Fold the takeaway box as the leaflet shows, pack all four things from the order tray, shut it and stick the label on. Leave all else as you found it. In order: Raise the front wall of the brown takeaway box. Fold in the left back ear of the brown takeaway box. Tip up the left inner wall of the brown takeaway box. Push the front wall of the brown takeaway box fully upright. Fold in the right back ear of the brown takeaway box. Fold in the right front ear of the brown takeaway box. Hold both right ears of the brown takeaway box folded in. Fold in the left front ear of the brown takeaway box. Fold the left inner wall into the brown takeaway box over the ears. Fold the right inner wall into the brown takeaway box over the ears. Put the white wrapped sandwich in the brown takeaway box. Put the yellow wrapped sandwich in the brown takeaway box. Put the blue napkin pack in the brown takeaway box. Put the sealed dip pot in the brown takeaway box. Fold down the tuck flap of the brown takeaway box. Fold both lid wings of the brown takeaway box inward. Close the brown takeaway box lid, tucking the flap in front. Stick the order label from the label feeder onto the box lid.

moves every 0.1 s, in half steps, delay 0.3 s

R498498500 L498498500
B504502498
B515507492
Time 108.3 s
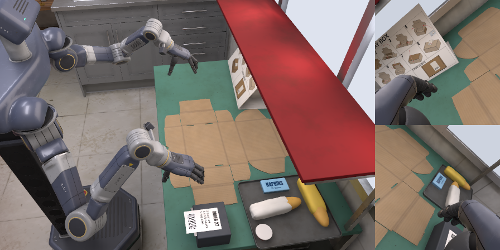C546 R495701388500600500598500517096t515488623i521606624m504606625r487607622l472604602e424703350 L493693524500600500402500483096t515512623i521394624m504394625r487393622l472396602e415688555

B526512487
B530513485
B524510488
B511505494
hold
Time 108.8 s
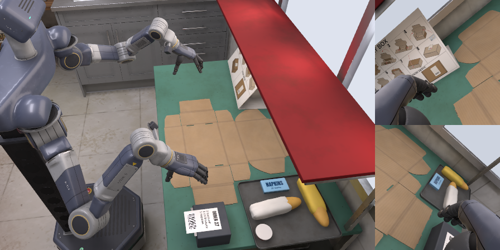C546 R500701389500600500599500515096t515488623i521606624m504606625r487607622l472604602e427703353 L501692525500600500401500485096t515512623i521394624m504394625r487393622l472396602e423688558

hold
hold
hold
hold
hold
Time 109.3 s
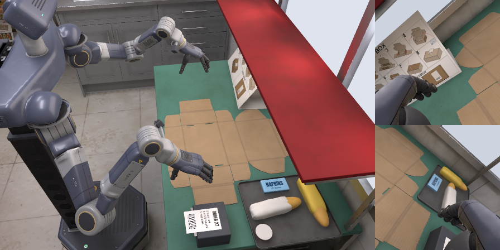C546 R502700389500600500599499513096t515488623i521606624m504606625r487607622l472604602e430703355 L505691525501600500401501487096t515512623i521394624m504394625r487393622l472396602e431688560

hold
hold
hold
hold
Li499500500m500507500r500502500
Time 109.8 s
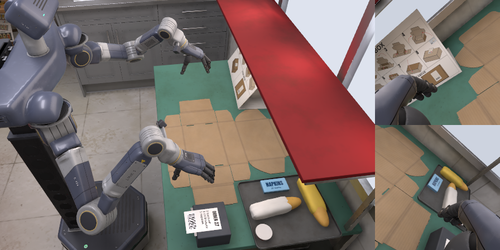C546 R504701390500600500599500513096t515488623i521606624m504606625r487607622l472604602e431703355 L507692525500600500401500487096t515512623i521394624m504394625r487393622l472396602e431688560

Li497500500m500533494r500520501l501508504
Li495500500m501555473r501551487l503537506
Li495500500m502551457r502562458l507561486
Lm502528461r502542447l506554460
Lr502516462l505527456
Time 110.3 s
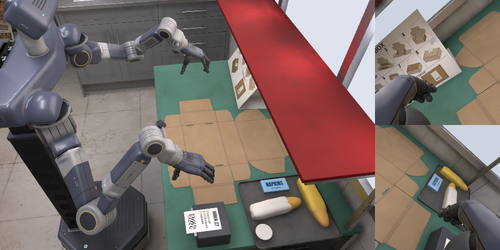C546 R504701390500600500599500513096t515488623i521606624m504606625r487607622l472604602e431703355 L507692526500600500401500487092t515512623i519394624m504416623r488406623l472401605e431688560

Lm501503491r501502486l501504474
Lm500501494r500500498l500500491
Lr500500498
Ll500500498
Rm500497500 Lr500500498l500500498
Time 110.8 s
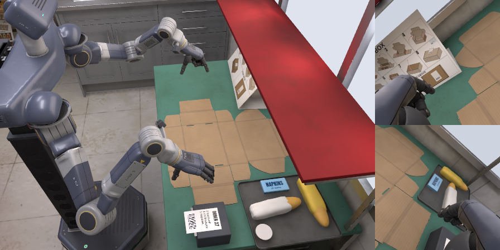C546 R504701390500600500599500513096t515488623i521606624m504606625r487607622l472604602e431703355 L507692525500600500401500487071t515512623i515395624m506457578r490461570l479461564e431688560

Ri498500500m500480498r500487501l500497502 Lr500500498
Ri496500500m501453483r500460494l502476507 Ll500500498
Ri495500500m502444459r502439468l506444494 Lr500499499
Rm502461454r503449451l507439465
Ri498500500m501485467r502476453l504462454
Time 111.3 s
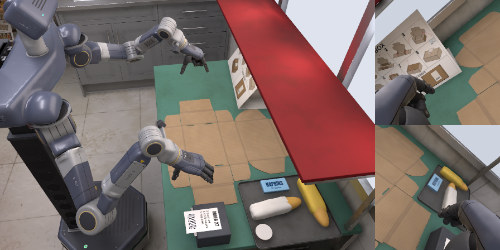C546 R504701390500600500599500513096t515488623i520606624m504593624r487599622l472602603e431703355 L507692525500600500401500487072t515512623i515395624m506457574r490460567l479462561e431688560

Rr501495474l501490464
Rm500499496l500500488
Rl501500498
Rl501500498
Rl500501497
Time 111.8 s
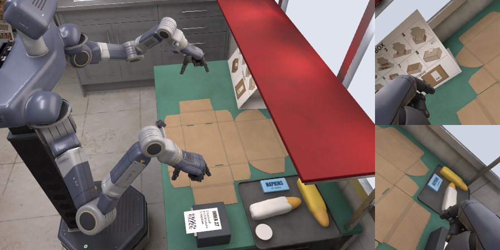C546 R504701390500600500599500513072t515488623i516605624m506544575r490540568l478538563e431703355 L507692525500600500401500487072t515512623i515395624m506457574r490460566l478462560e431688560

hold
Rl500501499
R500500502500498500500
R509502511500494500500
R522504524500486500500e523500516
R537510541500478500500e534504529
R548516558500470500500e543504540
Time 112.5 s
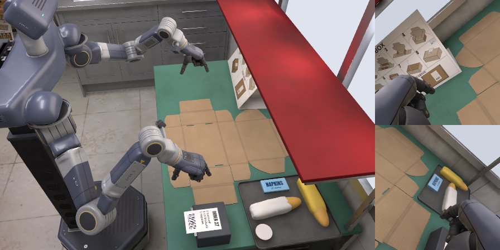C546 R504701390500600500599500514072t515488623i516606624m506543574r490540567l478539560e431703355 L507692525500600500401500487072t515512623i515395624m506457574r490460566l478462560e431688560

R554524575500462500500e550504550
R557530589500458500500e551506560
R554536601500454498500e549506568
R547544610500454498500e544506574
R539548613500456498500e538506575
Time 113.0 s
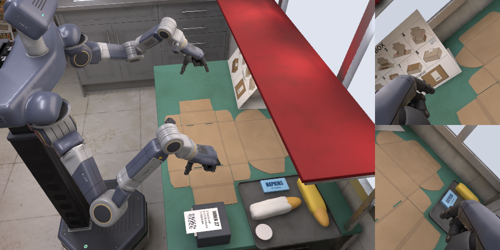C546 R515705402499600500593501537072t515488623i516606624m506543574r490540567l478539560e440704363 L507692525500600500401500487072t515512623i515395624m506457574r490460566l478462560e431688560

R527548611502458498500e530506573
R516546600502464498500e523506566
R507542585500470496500e514504553
R501532562500478496500e509504541
R499518536502486498500
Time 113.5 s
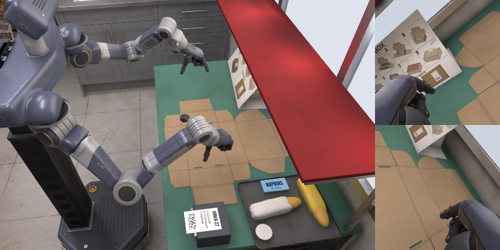C546 R528717431499600500570501571072t515488623i516606624m506543574r490540567l478539560e452705382 L507692526500600500401500487072t515512623i515395624m506457574r490460566l478462560e431688560

R499506514
hold
hold
hold
hold
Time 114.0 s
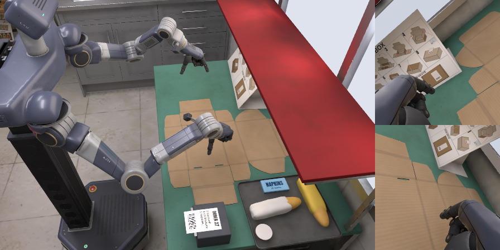C546 R529725446500600500556500583072t515488623i516606624m506543574r490540567l478539560e454705391 L507692526500600500401500487072t515512623i515395624m506457574r490460566l478462560e431688560

hold
R496498500
hold
R496498498
hold
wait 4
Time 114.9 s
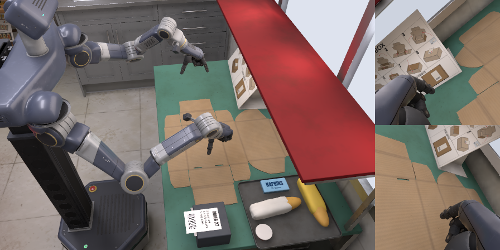C546 R529724446500600500556500583072t515488623i516606624m506543574r490540567l478539560e454706391 L507692526500600500401500487072t515512623i515395624m506457574r490460566l478462560e431688560

L496506500502500498500
L496518500506502498500
L492532499508506497500e481510511
L488546497512508495500e471514516
L483558493515512493500e465522515
L475568484515516493500e457528515
L466576473513522493500e451530514
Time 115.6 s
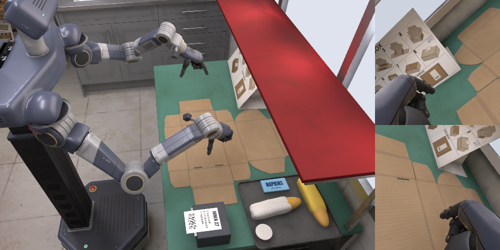C546 R529724446500600500556500583072t515488623i516606624m506543574r490540567l478539560e454706391 L506698526502600505401502490072t515512623i515395624m506457574r490460566l478462560e429690561

L457580456511526493500e445532512
L446580442507530492500e443534508
L436572425501534492500e441534505
L427562412495536492500e442534501
L422546401491538491500e444532496
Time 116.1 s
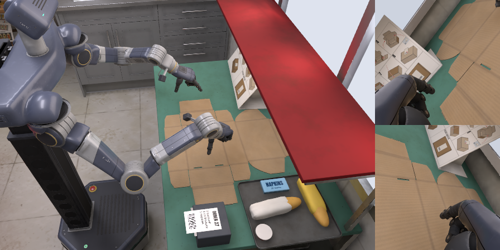C546 R529724446500600500556500583072t515488623i516606624m506543574r490540567l478539560e454706391 L498718519511598516401509510071t515512623i515395624m506457574r490460566l478462560e416697565

L420530397485536491500e446530492
L420514397481532490500e453526490
L425500404479530490500
L434490417481526492500
L445486433483520493500
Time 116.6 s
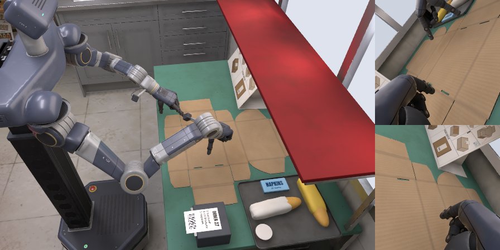C546 R529724446500600500556500583072t515488623i516606624m506543574r490540567l478539560e454705391 L478731493523597502411520540071t515512623i515395624m506457574r490460566l478462560e400707565

L460484451486514495500
L474488470490508497500
L487494487
L494498496498502500500
hold
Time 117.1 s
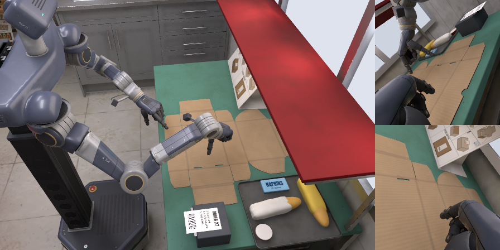C546 R529724446500600500556500583072t515488623i516606624m506543574r490540567l478539560e454705391 L464728474528594482422533553071t515512623i515395624m506457574r490460566l478462560e391711562

hold
hold
hold
hold
hold
hold
hold
L498500500
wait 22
R498516500 L496512500t500492502i500514502
R500536500 L494528498t500488501i500517498
R500554500 L492534497t500489501i500515496
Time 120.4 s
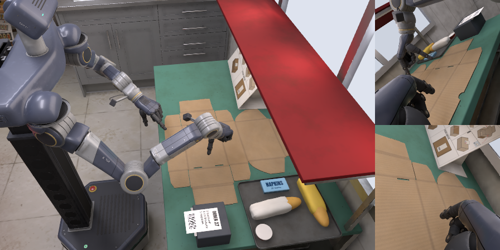C546 R529724446500600500556500583072t515488623i516606624m506543574r490540567l478539560e454705391 L463728473528594480422534553071t515512623i515395624m506457574r490460566l478462560e391712562

R502560498 L492530497t500490498i500512486
R500546498 L494518500t500491494i500505493
R498526500 Lt500488487i500504493
R498512500 L498500500t500490493i500501501r500500499l500499499
Lt500490500i501510496m500500498r500500497l501499498
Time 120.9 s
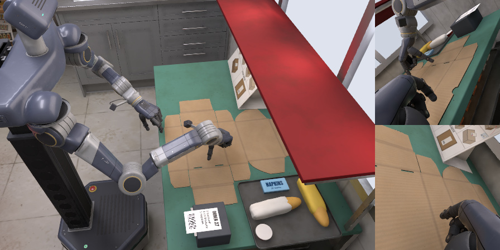C546 R529735446500600500556500583072t515488623i516606624m506543574r490540567l478539560e451709392 L462734473528594481422534553048t515499624i515415619m506457574r490460566l478462560e387712562

Lt500501499i500501497m500499500r500501500l501500500
Lt500500496i500499500r500500501
Lt500493495i500504501m500500499r500500499l500500499
Lt500500496i500498500m500500501r500499500l500499500
Lt500497501i501505497m500500499r500500499l500500499
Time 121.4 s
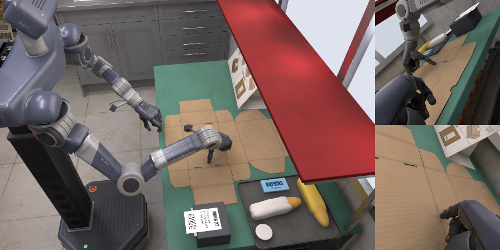C546 R530739446500600500556500583072t515488623i516606624m506543574r490540567l478539560e450710392 L462735473528594480422534553031t516485616i516423611m506456574r490460565l479461559e386712562

Lt500506499i500495498m500500501r500500501l500500501
L496498500t500500499i500499500
Lt500503497i500496500
Li500498500
hold
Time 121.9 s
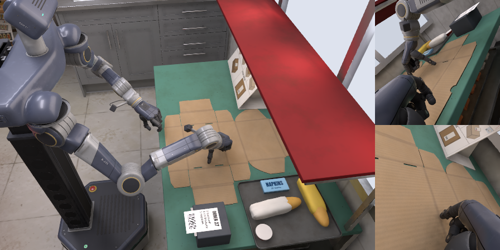C546 R530739446500600500556500583072t515488623i516606624m506543574r490540567l478539560e450710392 L462735473528594480422534553028t515483612i516424610m506456574r490460565l479461559e386712562

R498502500
R498506500
R498508500
R498508500
R496508500
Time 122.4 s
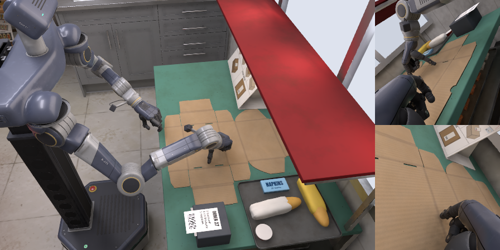C546 R530739446500600500556500583072t515488623i516606624m506543574r490540567l478539560e450710392 L461735473528594480422534553033t516486610i516420611m506456574r490460566l479461560e386712562

R496510500
hold
hold
hold
R490508497
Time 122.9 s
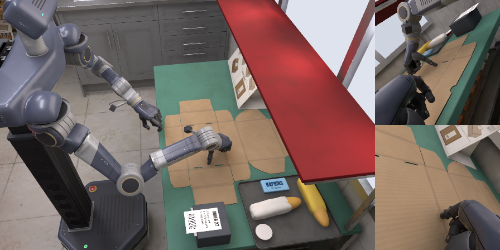C546 R530741446500600500556500583073t515487623i515606624m506543574r490540567l478539560e450711392 L461735473528594480422534553033t516486609i516420611m506456574r490460566l479461560e386712562

R478508496
R464508493t501501500
R452508492t503501501
R448508492t504500501
R448508492t504501501
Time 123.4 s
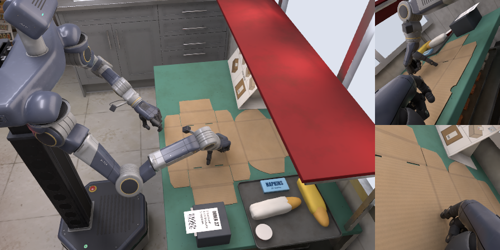C546 R526741445500600500556500583072t512488623i515607623m506543574r490540567l478539560e447713392 L462735473528594480422534553033t516486609i516420611m506456574r490460566l479461560e386712562

R458508493500500502500t505501501i501498501 L500500500
R472508496
R484508497i501498501
Ri501497501
hold
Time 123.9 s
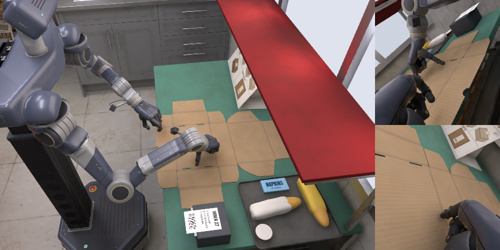C546 R517741444500600500557500583072t515488623i515607623m506543574r490540567l478539560e440718390 L461735473528594480422534553033t516486609i516420611m506456574r490460566l479461560e386712562

Rt503500500
hold
Ri501496501
R494508500
hold
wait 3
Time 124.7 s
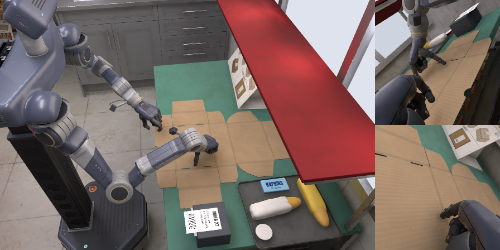C546 R516741444500600500556500583073t516487623i515606623m506543574r490540567l478539560e439719390 L462735473528594480422534553033t516486609i516420611m506456574r490460566l479461560e386712562

Rt502502500
Ri500495502
Ri500493502
R494514500i500491503
R496520500i501490503
R496524500t503503501i501489503
R494528498i501489503
R494530498t504505501i501489503
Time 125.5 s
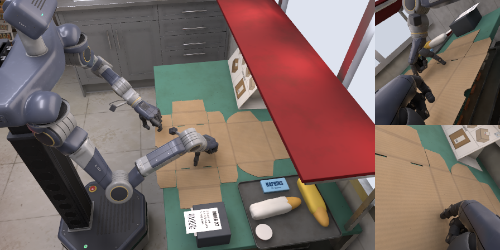C546 R516741444501600500556500583072t515487622i515605623m506543574r490540567l478539560e439719390 L461735473528594480422534553033t516486609i516420611m506456574r490460566l479461560e386712562

Ri502488503
Ri501487503
Rt504505501i501487503
hold
R494534498t503505501
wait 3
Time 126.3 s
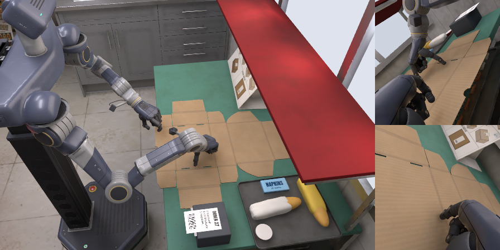C546 R516741444501600500556499583073t516486622i515604624m506543574r490540567l478539560e439719390 L461735473528594480422534553033t516486609i516420611m506456574r490460566l479461560e386712562

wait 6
L506500480
L511502461500504500500
L514514451500506498500
L514528451498504496500
R492534497 L513540467494502494500
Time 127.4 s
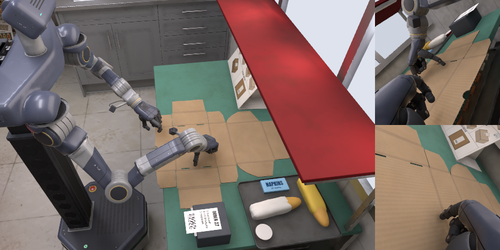C546 R516741444501600500556499583073t516486622i515604624m506543574r490540567l478539560e439719390 L462735470528594480423535553033t516486609i516420611m506456574r490460566l479461560e387713561

Rt502506501 L513546485494502494500
Ri500487503 L521536494496500496500
L529520494496500498500
L526508496498500498500
L518498497
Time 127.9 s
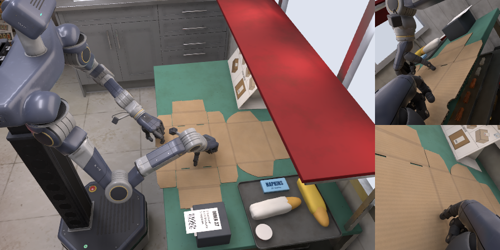C546 R516741444501600500556499583073t516486622i515604624m506543574r490540567l478539560e439719390 L465744461531592477426539555033t516486609i516420611m506456574r490460566l479461560e389719554

L510484499
Ri501487503 L508472501502500502500
L518458503506500506500
L534446507509502513500
L552442508511504515500
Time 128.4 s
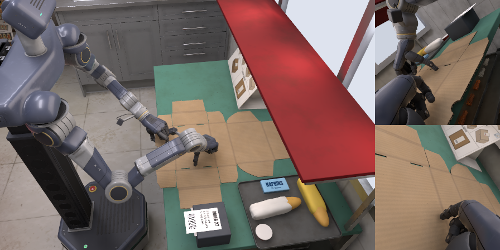C546 R516741444501600500556499583073t516486621i515604624m506543574r490540567l478539560e439719390 L470742461532592476426540554034t516487610i516420611m506456574r490460566l479461560e393720552

L565442509511506513500t497498499
L580456508509506509500
R492536497 L587476511506504506500
Ri502487503 L587500511504502506500t495497499
L583520511506502506500
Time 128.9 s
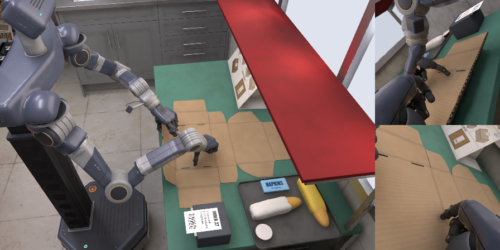C546 R516741444501600500557499582073t516486622i514604624m506543574r490540567l478539560e439719390 L483729463521596484425526560035t519488610i516420611m506456574r490460566l479461560e417710553

Ri503487503 L567532509506502506500t495498499
L552534508506500504500e527482492
L530526506506500502500t495498499
L513514507504500500500
Ri503487504 L493496508502506502500t493497500
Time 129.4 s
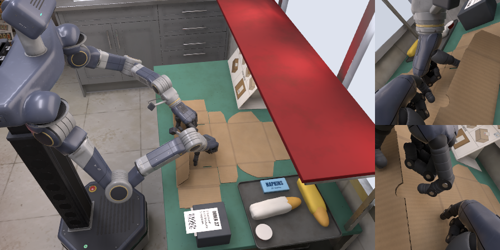C546 R516741444501600500557499582073t517486622i515604624m506543574r490540567l478539560e439719390 L500732465514598487424519562034t517487609i516420611m506456574r490460566l479461560e428703550

L473474512502512502500t492497500
L456450523504520502500
Rt501505501 L451438536504526504500
L480446555504526504500t499500501
L517464570504522504500t501501501
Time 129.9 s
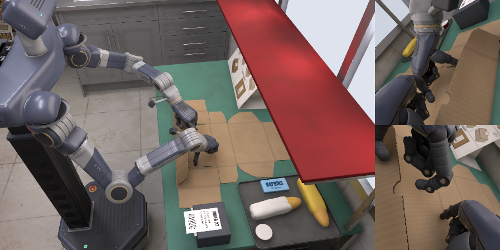C546 R516741444501600500557499582072t517487622i515604624m506543574r490540567l478539560e440719390 L497728466511599489428516567032t513485608i516420611m506456574r490460566l479461560e430700552

Rt500505501 L550488578502516502500t504502501e496472522
L570506582502512500500
L580516585500508500500t503501500
L580518583500508500500
L580520581500508500500
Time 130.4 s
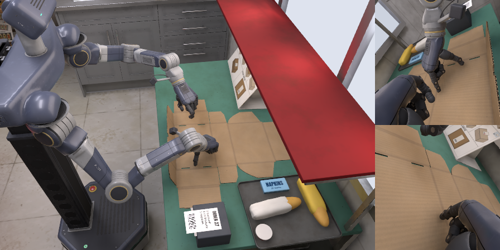C546 R516741444501600500557499582072t517487622i515604624m506543574r490540567l478539560e439719390 L499719483507599490442512581033t513486609i516420611m506456574r490460566l479461560e428691561

L577526572502508500500
L568544558502506500500
Rt500505501 L557560543e533494468
L540560525
L523548512
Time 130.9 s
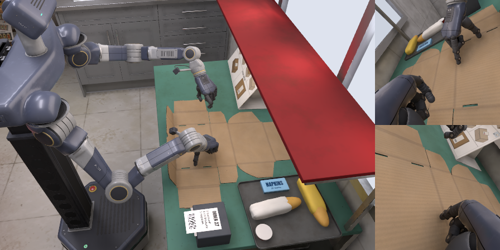C546 R516741444501600500557499582072t517487622i515604624m506543574r490540567l478539560e439719390 L522726506506599489449512585033t515486609i516420611m506456574r490460566l479461560e435688555

Rt499505501 L510528503
hold
hold
hold
hold
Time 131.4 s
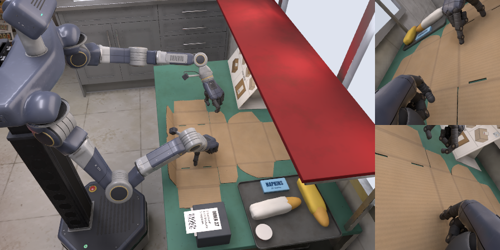C546 R516741444501600500557499582072t517486622i515604624m506543574r490540567l478539560e439719390 L528736509506599490449512585033t515486609i516420611m506456574r490460566l479461560e439689550

R492538497
L504502496500502500500
Rt499506501i503488503
L504500496500500500500
hold
Rt498506501
R492536497
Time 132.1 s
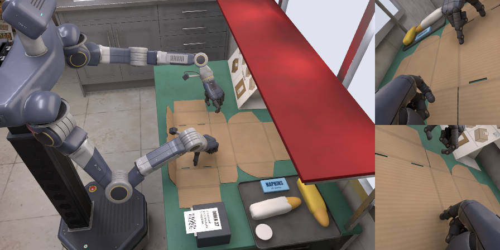C546 R516741444501600500557499582072t517486622i515604624m506543574r490540567l478539560e439719390 L528736509506599490449512585033t515486609i516420611m506456574r490460566l479461560e439689550

hold
hold
hold
Rt497506501
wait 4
L506508498500502500500
Rt497506501 L510516497500504500500
Rt496506501i502487503 L511526493
L507534492500502500500
L505528490
L503516490
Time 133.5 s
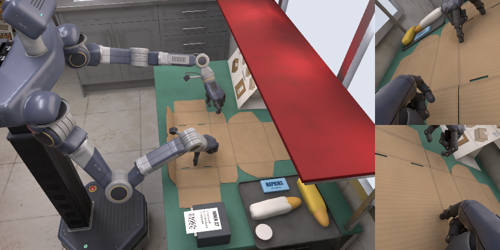C546 R516741444501600500557499582072t516486622i515604624m506543574r490540567l478539560e439719390 L530739508506599489451512586033t515486609i516420611m506456574r490460566l479461560e441689547

R492536497 L501508484
Rt496506501i502488503 L502504480
L502500480
R492536497t496506501 L501498482
L503488482
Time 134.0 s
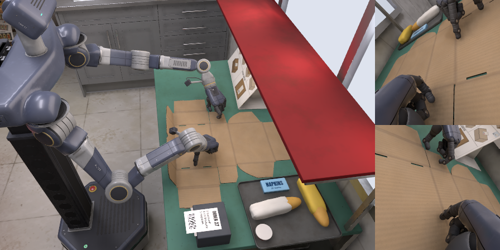C546 R516741444501600500557499582072t516486622i515604624m506543574r490540567l478539560e439719390 L530743506506599489451512587033t515486609i516420611m506456574r490460566l479461560e442691545

Ri503488503 L503476482
L502458476t503497499
L503448468t503495498e507478509
Rt496507501 L504446454
Ri504488503 L505452440t504494498
